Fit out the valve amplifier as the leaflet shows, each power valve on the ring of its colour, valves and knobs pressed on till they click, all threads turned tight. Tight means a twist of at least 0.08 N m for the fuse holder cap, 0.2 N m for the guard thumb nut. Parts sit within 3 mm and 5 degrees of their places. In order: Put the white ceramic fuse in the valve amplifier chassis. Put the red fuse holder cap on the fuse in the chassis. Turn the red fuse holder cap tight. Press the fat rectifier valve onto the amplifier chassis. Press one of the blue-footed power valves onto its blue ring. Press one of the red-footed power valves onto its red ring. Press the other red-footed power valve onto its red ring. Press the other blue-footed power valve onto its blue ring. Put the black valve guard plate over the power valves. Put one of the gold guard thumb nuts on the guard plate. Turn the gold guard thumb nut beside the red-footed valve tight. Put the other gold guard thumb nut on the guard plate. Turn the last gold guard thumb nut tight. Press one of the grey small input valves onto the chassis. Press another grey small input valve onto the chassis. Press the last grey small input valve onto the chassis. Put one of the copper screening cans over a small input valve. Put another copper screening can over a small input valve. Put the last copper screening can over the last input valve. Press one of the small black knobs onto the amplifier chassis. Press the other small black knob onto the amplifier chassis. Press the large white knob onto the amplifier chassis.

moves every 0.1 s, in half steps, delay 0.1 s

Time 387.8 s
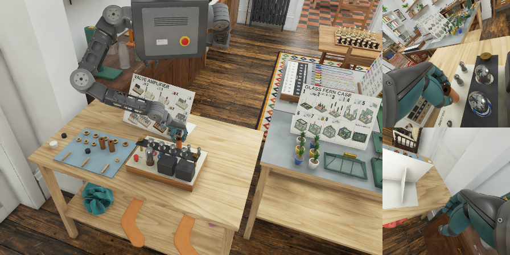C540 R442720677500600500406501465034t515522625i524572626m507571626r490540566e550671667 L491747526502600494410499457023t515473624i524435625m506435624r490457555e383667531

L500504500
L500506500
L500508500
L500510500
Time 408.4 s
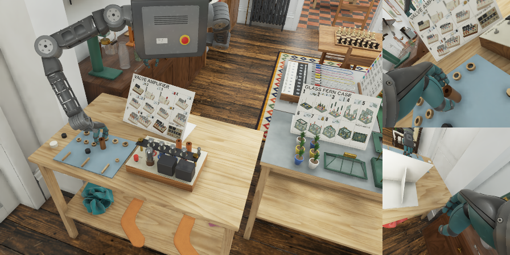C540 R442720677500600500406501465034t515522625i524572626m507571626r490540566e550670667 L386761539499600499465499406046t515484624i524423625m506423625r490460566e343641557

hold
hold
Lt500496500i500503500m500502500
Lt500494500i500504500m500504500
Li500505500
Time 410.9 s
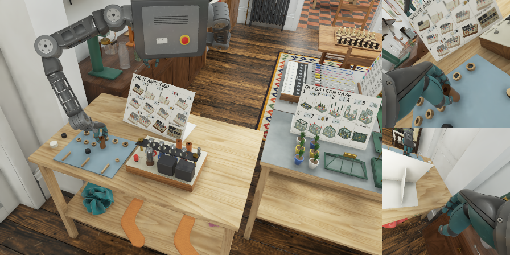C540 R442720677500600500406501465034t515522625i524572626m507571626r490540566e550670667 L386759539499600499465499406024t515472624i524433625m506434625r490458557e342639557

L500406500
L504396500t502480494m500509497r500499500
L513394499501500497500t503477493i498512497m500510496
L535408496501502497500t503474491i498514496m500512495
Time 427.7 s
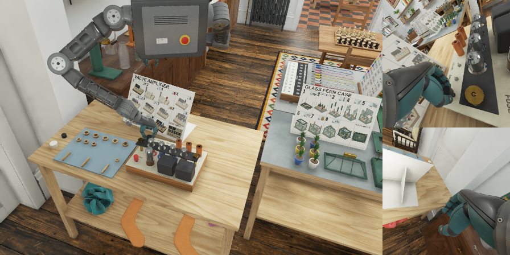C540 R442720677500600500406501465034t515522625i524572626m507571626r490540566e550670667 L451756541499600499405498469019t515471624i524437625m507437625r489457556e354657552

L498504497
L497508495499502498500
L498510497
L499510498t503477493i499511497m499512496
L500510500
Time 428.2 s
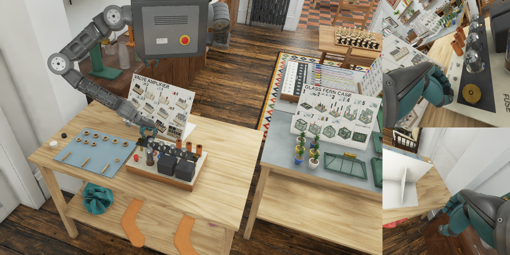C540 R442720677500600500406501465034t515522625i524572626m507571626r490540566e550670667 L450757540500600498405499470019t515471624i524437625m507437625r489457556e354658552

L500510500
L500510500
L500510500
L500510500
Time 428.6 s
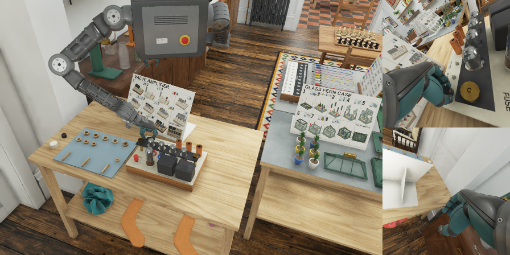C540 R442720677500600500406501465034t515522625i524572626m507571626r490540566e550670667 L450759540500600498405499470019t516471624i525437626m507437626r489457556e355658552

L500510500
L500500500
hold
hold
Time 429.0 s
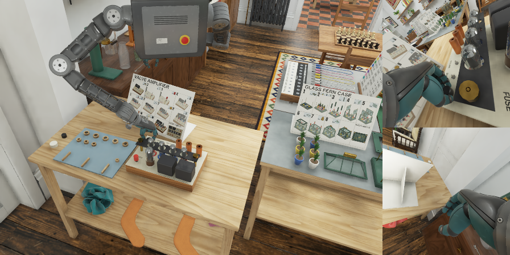C540 R442720677500600500406501465034t515522625i524572626m507571626r490540566e550670667 L450760540500600498405499470019t516471624i525438626m507437626r489457556e355659552

hold
hold
hold
Lt503480494i498509497m499510496
Lt503480493
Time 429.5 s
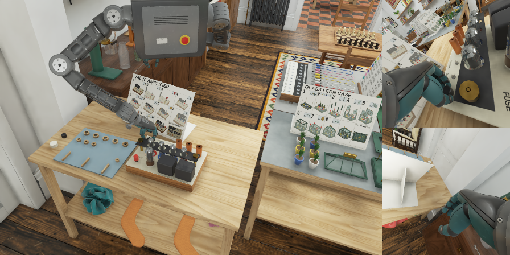C540 R442720677500600500406501465034t515522625i524572626m507571626r490540566e550670667 L450760540500600498405499470019t516471624i525438626m506437626r489457556e355659552

Lt503474491i498512496m499513494
Lt503473490
L498502501i498513495
hold
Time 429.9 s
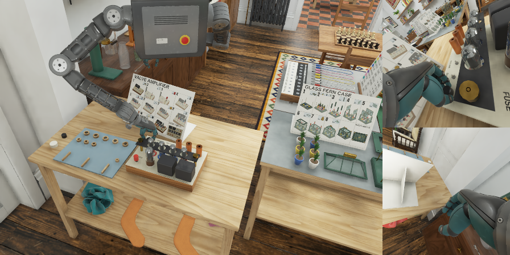C540 R442720677500600500406501465034t515522625i524572626m507571626r490540566e550670667 L450760540500600498405499470018t516471624i525437626m506437625r489457556e355659552

L498506501
L498510501i497512496
L497512502t503472489i497513496m500514494
L495516503t503468487i497514495m500515493
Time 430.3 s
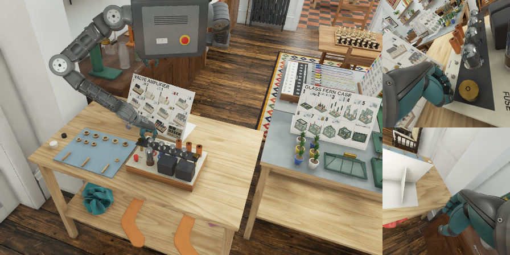C540 R442720677500600500406501465034t515522625i524572626m507571626r490540566e550670667 L450760540500600498405499470018t516471624i525438625m506437625r489457556e355659552

L495520503t504465485i497517494m499517493
L500500500500500500500t504464484m499518492
Lt503464483i496518493
hold
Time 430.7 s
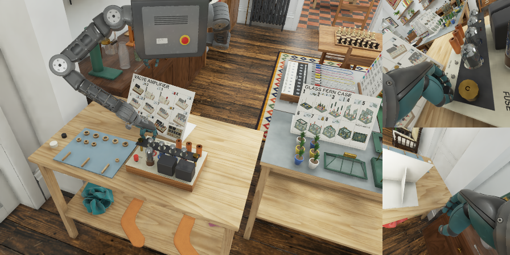C540 R442720677500600500406501465034t515522625i524572626m507571626r490540566e550670667 L450760540500600498405500470017t517470624i525438625m506437625r489457555e355659552

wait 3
Lt502469487i497516494m499516493
L498500501501500502500t500487496i499507498m500507497
Lt500501500i500499500m500499500
Lt500502500i500497500m501497500
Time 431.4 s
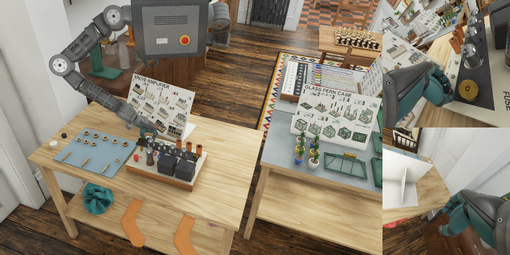C540 R442720677500600500406501465034t515522625i524572626m507571626r490540566e550670667 L450760540500600499405500470019t517471624i525437625m506437625r489457556e355659551

Lt500504500i500495500m500496500
Lt499509500i500491500m500491500r500501504
Lt499507500i499492500m500492500r500501505
Lt499503500i499496500m500496500r500501505
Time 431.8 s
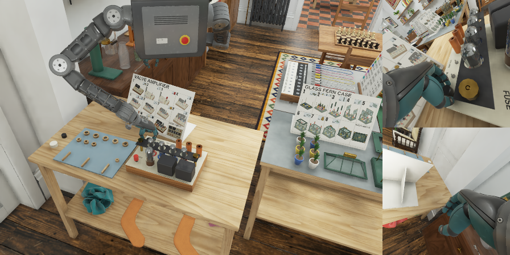C540 R442720677500600500406501465034t515522625i524572626m507571626r490540566e550670667 L450760540500600499405499470034t516478624i525429626m506429625r490458558e355659551

Lt499500500r500501505
Lm500501500r500501505
hold
Lr500501502
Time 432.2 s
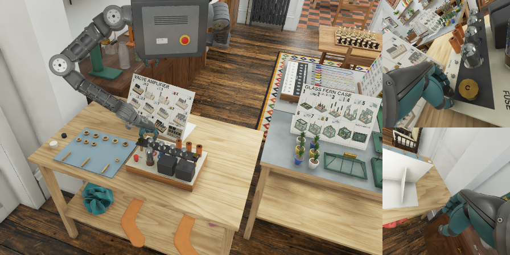C540 R442720677500600500406501465034t515522625i524572626m507571626r490540566e550670667 L450760540500600499405499470037t515479624i524427626m506427625r490459564e355659551

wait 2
L500492500
L502484499
L502464499
L500442500
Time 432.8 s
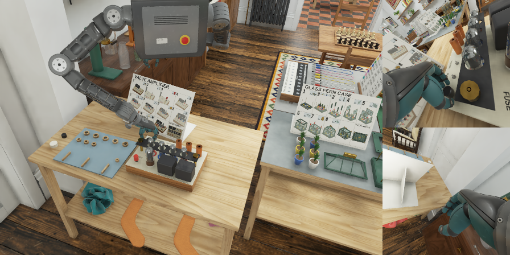C540 R442720677500600500406501465034t515522625i524572626m507571626r490540566e550670667 L450759540500600499405499470037t515479624i524427626m506427625r490460566e355658551

L500414500
L501394502
L501388502
L501392502
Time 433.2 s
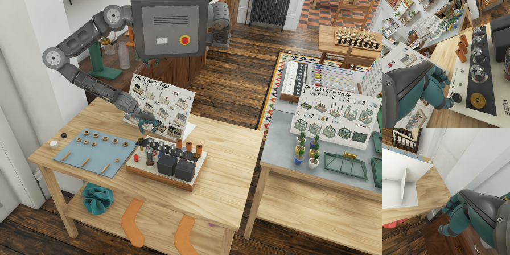C540 R442720677500600500406500465034t515522625i524572626m507571626r490540566e550670667 L450742540500600498405499470037t515479624i524427626m506428625r490460566e349650552

L501416502
L501444502
L500472500
hold
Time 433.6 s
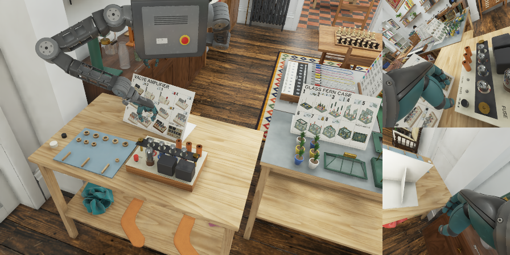C540 R442720677500600500406500465034t515522625i524572626m507571626r490540566e550670667 L450724540500600498405499470037t515479624i524427626m506428625r490460566e345642553

hold
hold
L501500502 B500500502
B500500511
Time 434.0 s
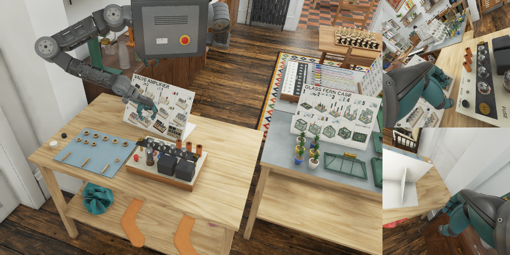C540 R442720677500600500406501465034t515522625i524572626m507571626r490540566e550670667 L450723540500600499405499470037t515479624i524427626m506428625r490460566e345641553

B500500524
B500500539
B500500552
B500500563
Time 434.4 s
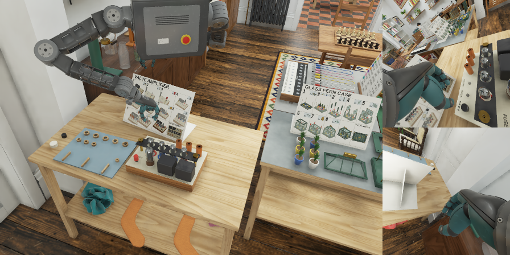C540 R434720674500600500409501458034t515522625i524572626m507571626r490540566e545670671 L455723538500600499407499462037t515479624i524427626m506428625r490460566e347641545

B500500571
B500500575
B500500577
B500500575
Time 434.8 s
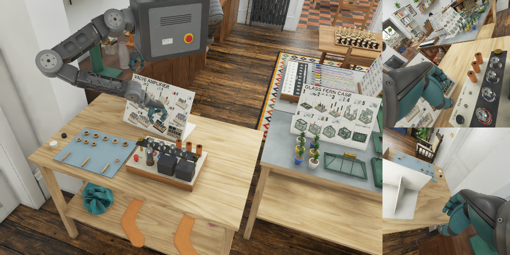C540 R418720663500600501420501440034t515522625i524572626m507571626r490540566e527670683 L465723535500600499417499444037t515479624i524427626m506428625r490460566e358641520

B500500570
B500500562
B500500552
B500500540
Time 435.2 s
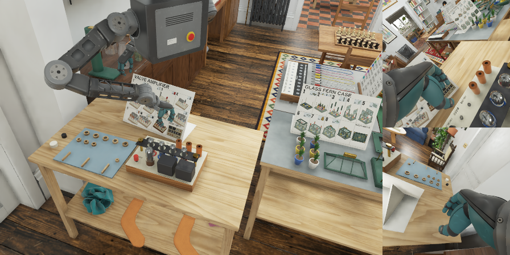C540 R404720650500600501433501426034t515522625i524572626m507571626r490540566e507670691 L476723533500600499430499429037t515479624i524427626m506428625r490460566e374641497

B500500526
hold
hold
hold
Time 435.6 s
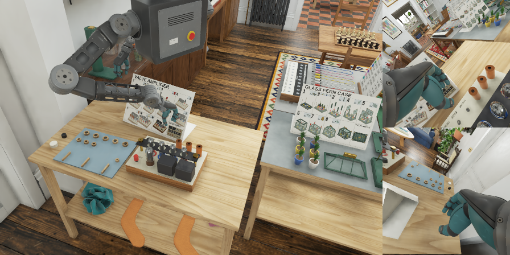C540 R400720645500600501438501421034t515522625i524572626m507571626r490540566e498670693 L479723533500600499435499424037t515479624i524427626m506428625r490460566e382641489

L485508509498496501500t500503500i500497500m500497500 B500500501
L464518517499490503500
L440524519499482503500t500502500i500498500
L421524516500472500500
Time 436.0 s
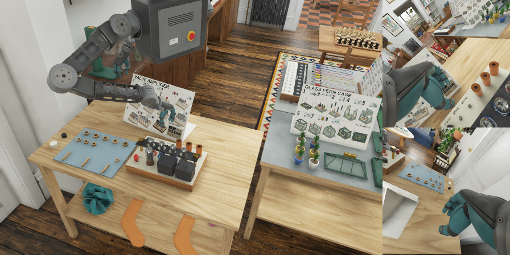C540 R400720645500600501438501421034t515522625i524572626m507571626r490540566e498670693 L474725536499600498438498421042t515481624i524425626m506425625r490460566e381640490

L398526516500464500500
L383530518501458502500
L378532521501456502500
L376534522501456502500
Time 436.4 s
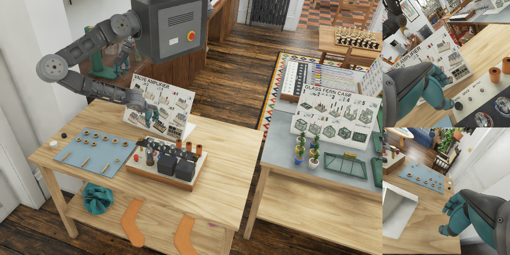C540 R400720645500600501438501421034t515522625i524572626m507571626r490540566e498670693 L453731539500600498461498408042t515482624i524425626m506425625r490460566e372632493

L375532520501456502500
L375532520503454501500
L377532519503454501500
L378532521501456502500
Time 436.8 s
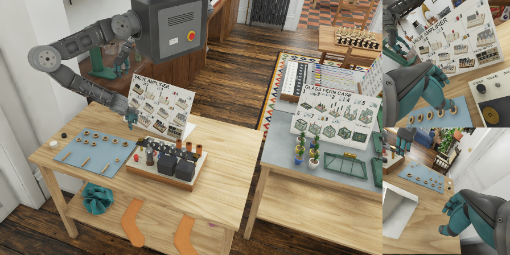C540 R400720645500600501438501421034t515522625i524572626m507571626r490540566e498670693 L426738544500600499493499400042t515482624i524425626m506425625r490460566e366624497

L378532521500456500500
L376532522500454500500
L375532520501454502500
L377532519499456503500
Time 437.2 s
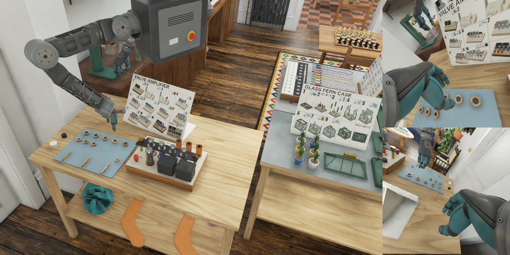C540 R400720645500600501438501421034t515522625i524572626m507571626r490540566e498670693 L400744548500600499525499403042t515482624i524425626m506425625r490460566e363620500

L378532521499456503500
L378532521501456502500
L378532521501456502500
L377532519499456503500
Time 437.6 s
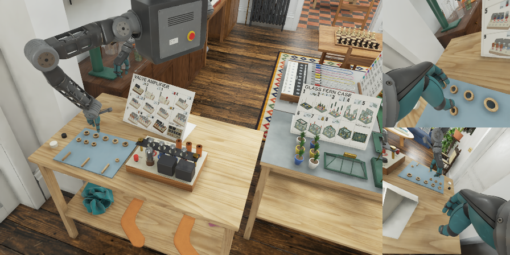C540 R400720645500600501438501421034t515522625i524572626m507571626r490540566e498670693 L375751553500600500554500416042t515482624i524425626m506425625r490460566e363622500

L376532522499456503500
L375532520499456503500
L377532519501456502500
L379530520501456502500
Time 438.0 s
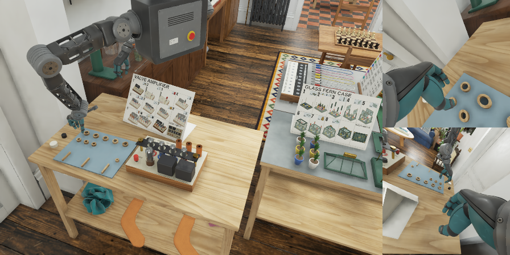C540 R400720645500600501438501421034t515522625i524572626m507571626r490540566e498670693 L348758557499600499578500438042t515482624i524425626m506425625r490460566e364628501

L393526519499460503500
L410522516498466501500
L436516510500476500500
L457510507500486500500
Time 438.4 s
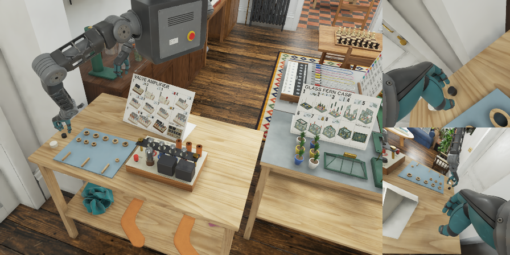C540 R400720645500600501438501421034t515522625i524572626m507571626r490540566e498670693 L327763561500600500592500461042t515482624i524425626m506425625r490460566e365638503

L480506502499492503500
L494502501
L500502500500500500500
L500500500
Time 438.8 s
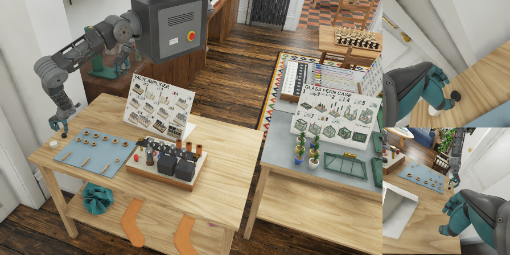C540 R400720645500600501438501421034t515522625i524572626m507571626r490540566e498670693 L323764561499600499594501465042t515482624i524425626m506425625r490460566e365642505

hold
hold
L501506502
L501514502499500498500
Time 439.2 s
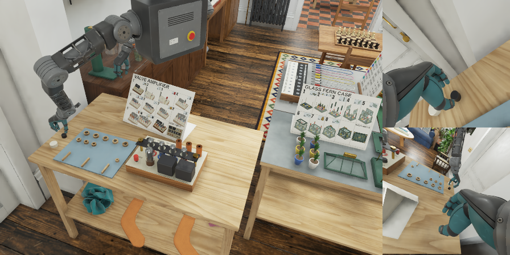C540 R400720645500600501438501421034t515522625i524572626m507571626r490540566e498670693 L323764561499600499594501465042t515482624i524425626m506425625r490460566e365642505

L502524503501500497500
L502530503501500497500
L503534501501500497500
L503534501
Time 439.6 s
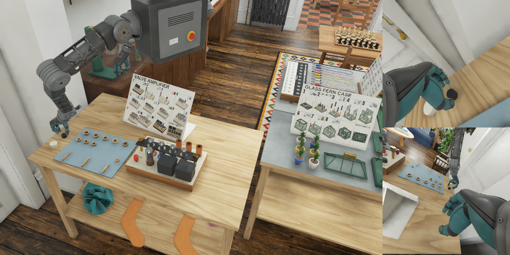C540 R400720645500600501438501421034t515522625i524572626m507571626r490540566e498670693 L324770562501600500594499465042t515482624i524425626m506425625r490460566e366646506

L502526499
L501516502e499512510
L500508500
hold
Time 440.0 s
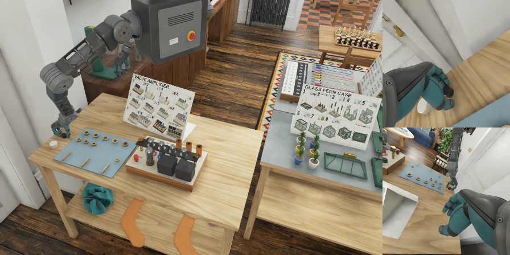C540 R400720645500600501438501421034t515522625i524572626m507571626r490540566e498670693 L324774562501600500594499465042t515482624i524425625m506425625r490460566e367650508

L502502499
hold
Lt500494500i500505500m500505500
hold
Lt500495500i500505500m500505500
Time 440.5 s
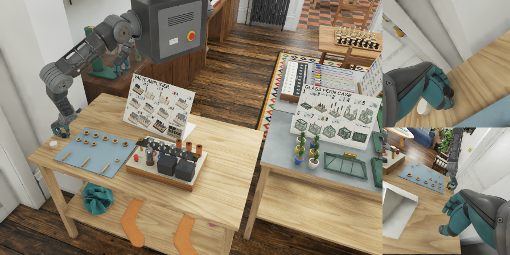C540 R400720645500600501438501421034t515522625i524572626m507571626r490540566e498670693 L324774562501600500594499465036t515479625i524427626m506427625r490460566e367650508

Lt500495500i500505500m500505500
Lt500496500i500506500m500505500
Lt500496500i500506500m500505500
Lt500496500i500506500m500505500
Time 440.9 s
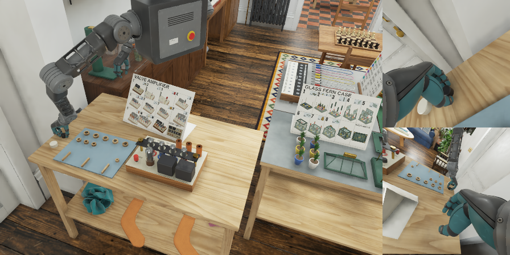C540 R400720645500600501438501421034t515522625i524572626m507571626r490540566e498670693 L324774562501600500594499465025t515473625i524432626m506434625r490460566e367650508

Lt500495500i500507500m500502500
Lt499500500i500505500m500499500
Lt500491497i499505498m500504498
Lt502482494i498509496m500509496r500500497
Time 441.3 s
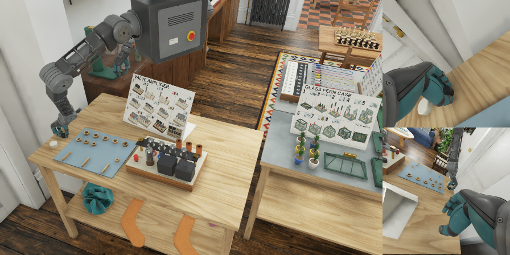C540 R400720645500600501438500421034t515522625i524572626m507571626r490540566e498670693 L323774562501600500594499465022t515473625i525436627m506435626r490460566e367650508

Lt503475491i498512495m500512495
Lt503477492r500500497
Lr500500497
Lm499510496
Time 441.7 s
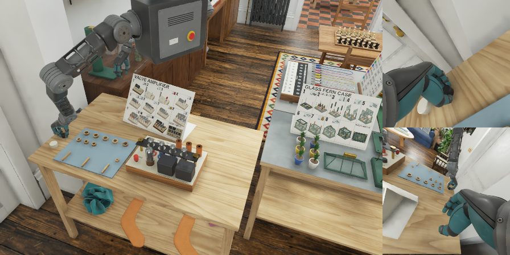C540 R400720645500600501438500421034t515522625i524572626m507571626r490540566e498670693 L324774562501600500594499465019t515470624i525436625m507436625r490460562e367650508

Lr500499497
hold
Lr500499497
L500494500
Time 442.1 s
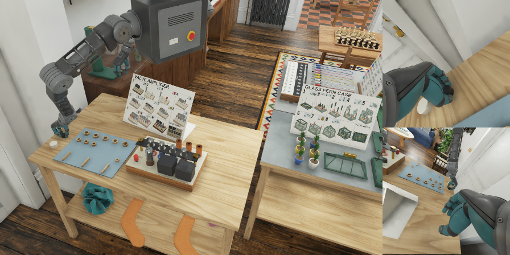C540 R400720645500600501438501421034t515522625i524572626m507571626r490540566e498670693 L324774562501600500594499465019t515470624i525436625m506437625r490459559e367650508

L503486501
L511474498500502500500r500499499
L522464494500506500500
L549460489500510500500
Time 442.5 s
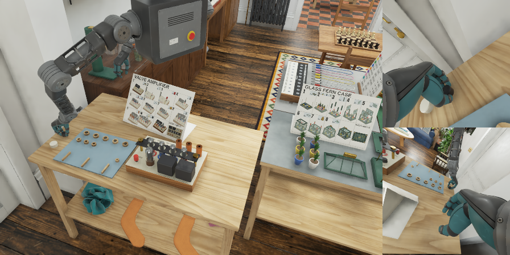C540 R400720645500600501438501421034t515522625i524572626m507571626r490540566e498670693 L326771562502600500593499464019t515470624i525436625m506437625r490458557e366648507

L574460484502512499500
L600466480502516499500
L615468478500520500500
L624470478500520500500
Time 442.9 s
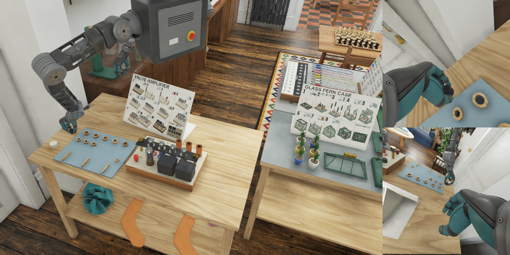C540 R400720645500600501438500421034t515522625i524572626m507571626r490540566e498670693 L342763558501600500589499455019t515470624i525436625m506437625r490458557e365637502

L625472475502520499500
L626472474502520499500
L627472476501520497500
L627472476501522497500
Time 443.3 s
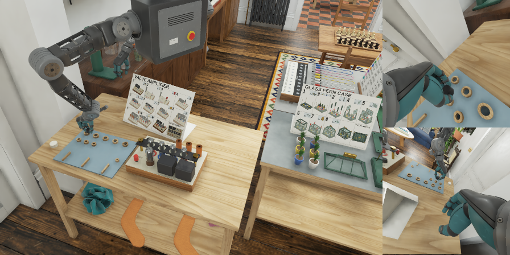C540 R400720645500600501438500421034t515522625i524572626m507571626r490540566e498670693 L369756553501600500582499443019t515470624i525436625m506437625r490458557e365630500

L625472475500522500500
L626472474500520500500
L627472476502520499500
L627472476502520499500
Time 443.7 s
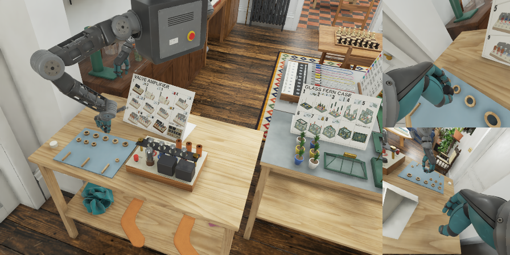C540 R400720645500600501438500421034t515522625i524572626m507571626r490540566e498670693 L395750548502600500572499431019t515470624i525436625m506437625r490458557e367630498

L626472474500520500500
L627472476500520500500
L625472475502522499500
L625470475502522499500
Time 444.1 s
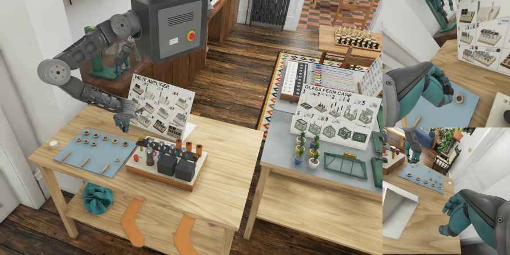C540 R400720645500600501438501421034t515522625i524572626m507571626r490540566e498670693 L422744543501600500561499421019t515470624i525436625m506437625r490458557e373636494

L625472475499520498500e545538482
L623476476499520498500
L615482478502518499500
L595500481502516499500t504478493i497513496r500499499
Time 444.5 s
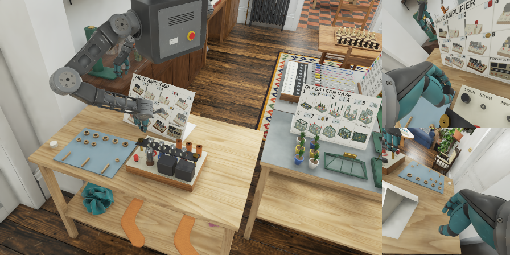C540 R400720645500600501438501421034t515522625i524572626m507571626r490540566e498670693 L447739538502600500549499413019t515470624i525436625m506437625r490458557e383643489

L575522486500512500500
L544542492500508500500
L525552495
L508546498
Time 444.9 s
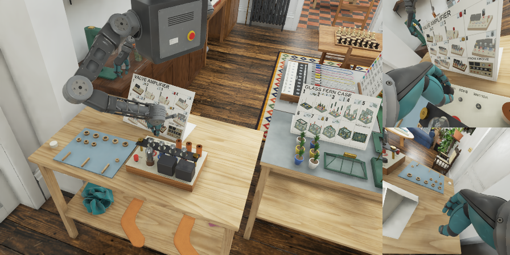C540 R400720645500600501438501421034t515522625i524572626m507571626r490540566e498670693 L461744535501600501542500409019t517470624i524435625m506437625r490457556e394651487

L503532501499500498500
L500516500t501478492m500508497
hold
hold
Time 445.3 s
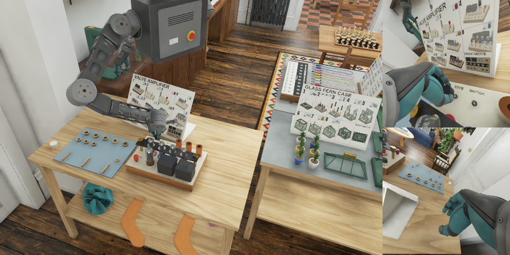C540 R400720645500600501438501421034t515522625i524572626m507571626r490540566e498670693 L462750535502600501542500409019t517470624i524435625m506437625r490457556e397655488

hold
L498502501
L498508501
L500510500
